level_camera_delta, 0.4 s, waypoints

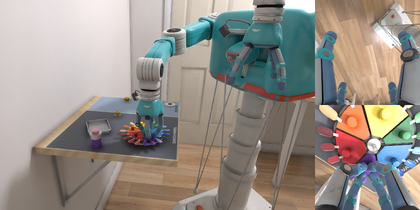R -16 341 581, 1 100 -2, 99 -1 -15, 6, tips 0 -9 123, 9 0 123, 0 10 123, -11 0 123. L 245 118 492, 0 100 1, -41 0 91, 126, tips 0 73 123, 73 0 123, 0 -73 123, -73 0 123. Base. Camera 383, 1 38 93, 100 -3 0

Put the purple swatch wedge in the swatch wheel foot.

R499501500500500500502t500498500i502500500m500502500r498500500 L500500500500500500500 B500500500
